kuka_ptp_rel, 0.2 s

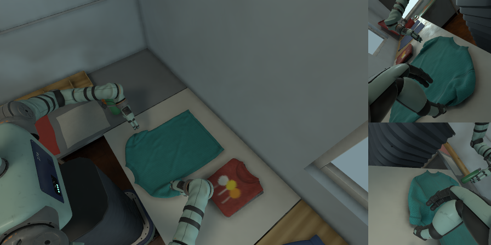R joints 47 48 -53 81 128 -90 -62, 434 -187 65, 0 1 -100, -45 89 1, 46, tips 13 10 104, 18 69 105, 3 68 106. L joints 20 53 -21 107 108 -85 -24, 401 234 112, 0 -1 -100, -19 98 -1, 48, tips 13 -9 105, 18 -70 105, 4 -69 105. Torso joints 293. Base. Camera 347 -417 980, 28 49 -83, 84 -54 -3

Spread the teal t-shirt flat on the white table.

R: PTP_REL {A1 0.46, A2 -0.35, A3 -0.43, A4 -0.74, A5 0.25, A6 -0.85, A7 -0.11}
R: GRIP(45.9)
L: PTP_REL {A1 -0.01, A2 0.15, A3 -0.08, A4 0.15, A5 0.10, A6 -0.23, A7 -0.11}
L: GRIP(48.0)
